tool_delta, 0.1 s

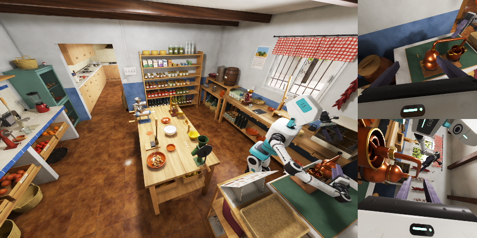R 1291 852 586, 61 -14 78, -16 -99 -6, 42. L 1497 772 837, 13 65 -75, -99 0 -17, 128. Base. Camera 1172, 1 55 83, 100 -1 0

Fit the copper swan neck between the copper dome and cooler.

R470500480500500500500 L500500500
